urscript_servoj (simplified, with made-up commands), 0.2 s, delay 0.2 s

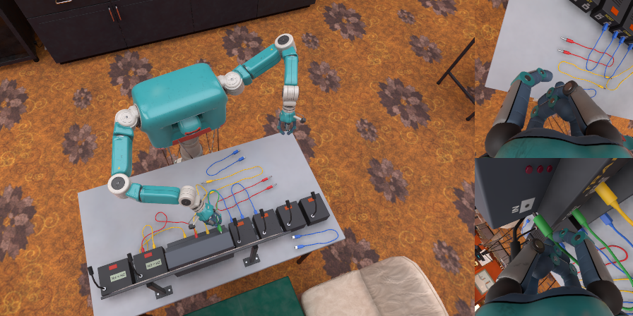R joints 77 40 -68 88 -117 54 83, 611 -66 192, 54 39 -75, -84 33 -43, 0, tips 0 18 96, 7 0 122, 0 -16 67, -8 0 122. L joints 81 118 -72 129 -71 63 6, 361 414 293, 38 -17 -91, 82 -38 42, 0, tips 0 -18 95, 12 0 123, 0 16 67, -12 0 123. Torso joints 500. Base. Camera 1033 -185 1659, -42 21 -88, 42 91 1
right: servoj([1.3355, 0.7068, -1.1848, 1.5430, -2.0455, 0.9390, 1.4439])
right: rq_move(255)
right: set_thumb([0.000, 0.018, 0.096])
right: set_index([0.007, 0.000, 0.122])
right: set_middle([0.000, -0.016, 0.067])
right: set_ring([-0.008, 0.000, 0.122])
left: servoj([1.4216, 2.0539, -1.2540, 2.2546, -1.2345, 1.0975, 0.1036])
left: rq_move(255)
left: set_thumb([0.000, -0.018, 0.095])
left: set_index([0.012, 0.000, 0.123])
left: set_middle([0.000, 0.016, 0.067])
left: set_ring([-0.012, 0.000, 0.123])
set_torso([0.500])
set_base([0.000, 0.000, 0.0000])

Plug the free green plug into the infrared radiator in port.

right: servoj([1.3429, 0.6923, -1.1831, 1.4956, -2.0200, 0.9322, 1.4010])
right: set_thumb([0.000, 0.023, 0.085])
right: set_index([-0.001, 0.000, 0.117])
right: set_middle([0.000, -0.016, 0.075])
right: set_ring([-0.001, 0.001, 0.119])
left: set_thumb([0.000, -0.024, 0.084])
left: set_middle([0.000, 0.016, 0.075])
set_base([0.000, 0.000, -0.0002])
